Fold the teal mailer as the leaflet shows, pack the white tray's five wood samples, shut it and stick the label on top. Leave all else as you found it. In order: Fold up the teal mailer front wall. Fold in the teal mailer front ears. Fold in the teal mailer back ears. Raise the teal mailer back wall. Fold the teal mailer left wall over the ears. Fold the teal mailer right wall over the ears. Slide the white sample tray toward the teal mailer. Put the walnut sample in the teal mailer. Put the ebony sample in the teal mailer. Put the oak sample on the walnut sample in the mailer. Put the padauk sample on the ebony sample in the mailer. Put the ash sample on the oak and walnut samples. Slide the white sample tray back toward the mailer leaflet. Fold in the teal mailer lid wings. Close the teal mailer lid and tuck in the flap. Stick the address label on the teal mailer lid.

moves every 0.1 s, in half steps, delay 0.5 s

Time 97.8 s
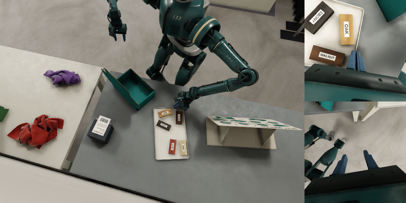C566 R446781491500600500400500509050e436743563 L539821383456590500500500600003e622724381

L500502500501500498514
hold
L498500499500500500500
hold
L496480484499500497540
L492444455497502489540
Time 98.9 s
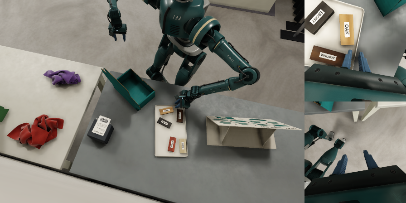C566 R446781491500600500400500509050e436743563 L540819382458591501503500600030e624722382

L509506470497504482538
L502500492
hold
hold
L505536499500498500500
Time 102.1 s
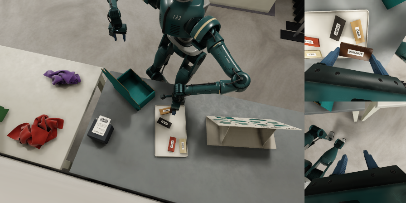C566 R446781491500600500400500509050e436743563 L531797375500600500533500594089e605726371

L382504559501530503500e371508515
L392530554501526503500
L409564545499524502500
L446596528499514502500
L480610509
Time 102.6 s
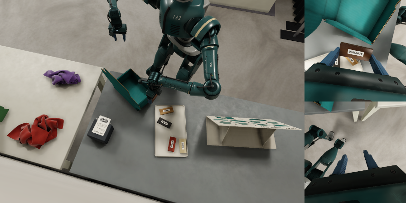C566 R446781491500600500400500509050e436743563 L498796392501600500560499580089e568732367

L498592499
L502566497
L501534498
L503512499
L503502499
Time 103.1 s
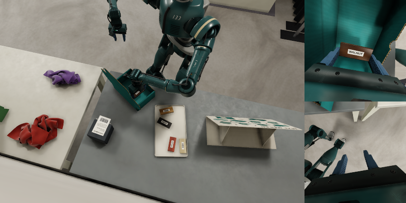C566 R446781491500600500400500509050e436743563 L478814402500600500572500569089e547742375

hold
L500500500500500500514
L500500500500500500512
hold
hold
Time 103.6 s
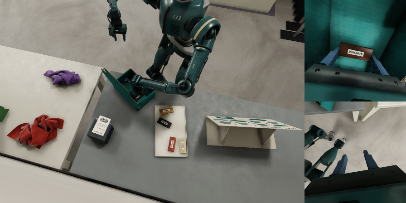C566 R446781491500600500400500509050e436743563 L478823402500600500572500569089e547746376

L500494500
L500464500
L501428498e505462484
L508400491500498500500e514448478
L520392479501494498460e527444475
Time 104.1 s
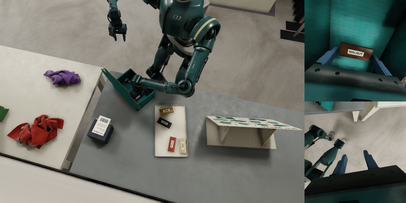C566 R446781491500600500400500509050e436743563 L478823402500600500572500569101e547746376

L544414454501490498460
L568450427500486500464
L583480410500484500500
L586500409501484498500
L587510408501484498500
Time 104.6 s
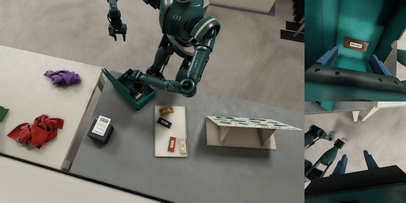C566 R446781491500600500400500509050e436743563 L480803399500600500571500571096e550736372

L585516407500484500500
L584528408500484500500e584490504
L581540414500486500500e570492508
L564544429500488500500
L551542444498488499500
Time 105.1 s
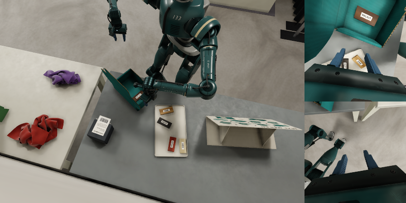C566 R446781491500600500400500509050e436743563 L502797376500600500560500580060e576731366

L529526468
hold
hold
hold
L500500500
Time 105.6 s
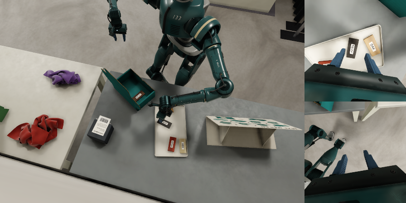C566 R446781491500600500400500509050e436743563 L521807355500600500549500587060e593731368

L500506500
L499534497
L499562495500498500500
L498562496
L498544499
L500526500
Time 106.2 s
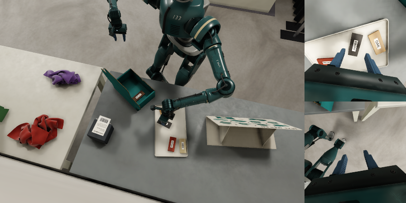C566 R446781491500600500400500509050e436743563 L522809354500600500549500587060e593731368

L500516500
L500508500
hold
hold
L500498500500500500468
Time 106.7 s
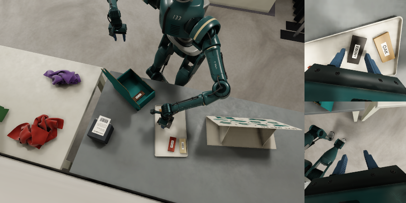C566 R446781491500600500400500509050e436743563 L522822353500600500548500588060e590736368

hold
hold
hold
hold
hold
hold
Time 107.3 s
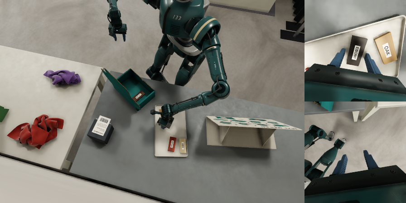C566 R446781491500600500400500509050e436743563 L522823353500600500548500588054e590736368

hold
L495466504
L488428512
L478400524500506500500e508464495
L467396538500510500500e493464493
L447414559501512498500
L429444578503514499500
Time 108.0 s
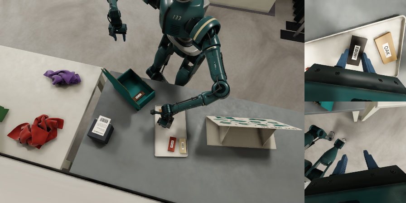C566 R446781491500600500400500509050e436743563 L522822354500600500548500588039e590736368

L417472590503514499500
L415490593500512500500
L411498596500512500500e399510504
L411502596500512500500e394510512
L411502596500512500500e393512521
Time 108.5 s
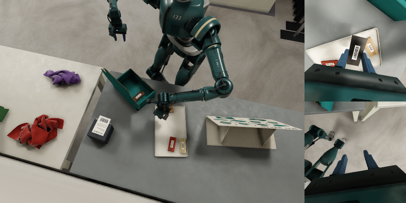C566 R446781491500600500400500509050e436743563 L512798364500600500554500584039e585729366

L415500593500512500500e395510530
L411500596502514501500e394508539
L414508591501512503500e398510548
L425538581499510502500e411522553
L439570566500508500500
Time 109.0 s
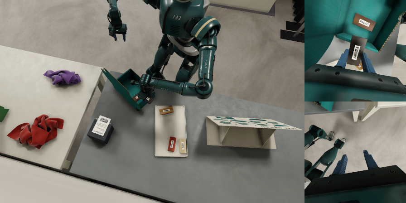C566 R446781491500600500400500509050e436743563 L488796390500600500564500577039e557732369

L463596538
L485604512
L500586500
L504562498
L501532498
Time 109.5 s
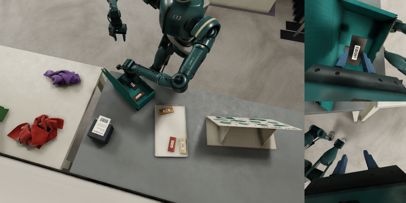C566 R446781491500600500400500509050e436743563 L466801415501600500572500570039e531738382

hold
L501502498
hold
L501502498500500500514
L501502498500500500512
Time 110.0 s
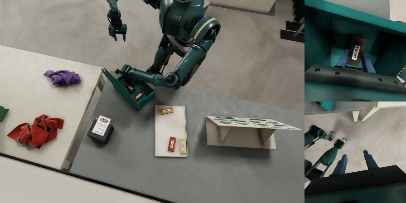C566 R446781491500600500400500509050e436743563 L463823418500600500573500569039e529748388

hold
hold
L500494500
L500464500
L500430500e503460480
L508402495500502500500e508446472
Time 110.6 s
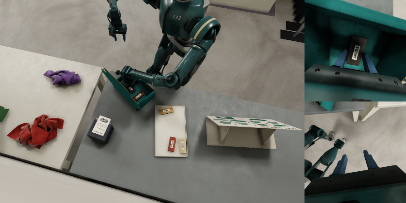C566 R446781491500600500400500509050e436743563 L463823418500600500573500569051e530748388

L522394487500506500540e521446466
L551412466500514500540e550454453
L580444446500520500540e578468445
L598478436501524498540e599480446
L606498431501524498536
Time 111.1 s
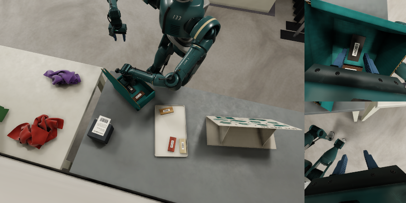C566 R446781491500600500400500509050e436743563 L463813418500600500573500569051e530741384

L607506429501524498500
L608508427500524500500
L604510430500524500500
L603516432498524499500
L600528432498524499500
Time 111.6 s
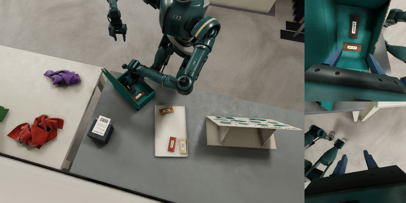C566 R446781491500600500400500509050e436743563 L482796405499600500583501556086e553732370

L595538436500524500500e596490512
L580544446500520500500e576490514
L560540459498514499500
L532526478499508497500
hold
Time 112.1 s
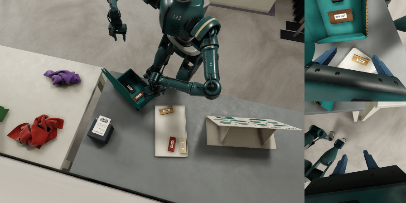C566 R446781491500600500400500509050e436743563 L510799386499600500593501536108e586730367

L500500500500500500500
hold
L498506499
L495534497500498500500
L490562496500496500500
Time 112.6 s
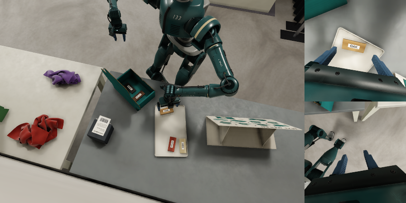C566 R446781491500600500400500509050e436743563 L526809374500600500597500522108e598729369

L492562498
L497544498
L500526500
L500516500
L500508500
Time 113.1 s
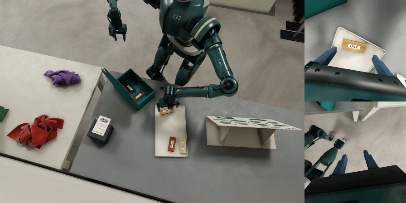C566 R446781491500600500400500509050e436743563 L526813374500600500597500523108e595732369

hold
hold
L500500500500500500470
hold
hold
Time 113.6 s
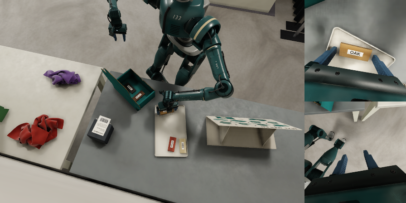C566 R446781491500600500400500509050e436743563 L525823374500600500597500524108e593735369

hold
hold
hold
hold
hold
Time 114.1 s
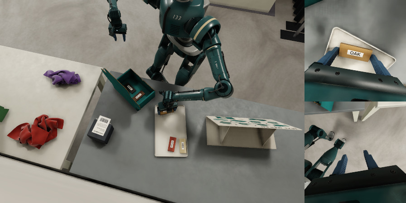C566 R446781491500600500400500509050e436743563 L525823374500600500597500524090e593735369

L496468502500498500500
L489432507500494500500
L477408514500486500500
L465400523501478498500e482472491
L441412534501474498500e452478487
L420434547501474498500
L406466555500474500500
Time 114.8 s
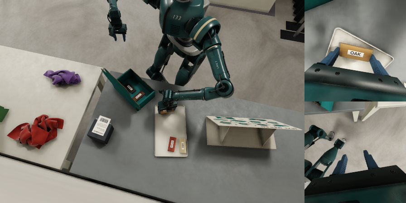C566 R446781491500600500400500509050e436743563 L524816375500600500597500526089e594733369

L398488560500474500500
L394498562500474500500
L395508560500474500500e385514519
L408534551500474500500e400518526
L426564541501476503500
